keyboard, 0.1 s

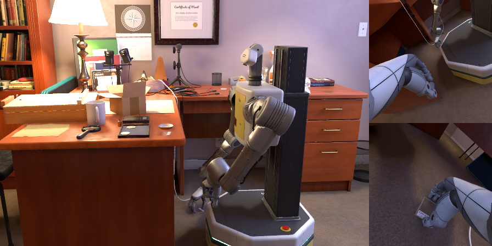R 92 1166 2184, -1 100 0, -84 -1 -55, 57, tips 13 14 134, 25 88 135, 6 88 135, -11 89 131. L 119 715 1378, 0 100 0, 24 0 -97, 0, tips 18 -41 121, 20 -60 122, 7 -49 66, -11 -47 59. Camera 1186, 0 25 97, 100 0 0

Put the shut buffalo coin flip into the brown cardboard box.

R> x1 L> thumb 2 -11 -5 index 1 11 -7 middle -1 0 1 ring 0 1 1
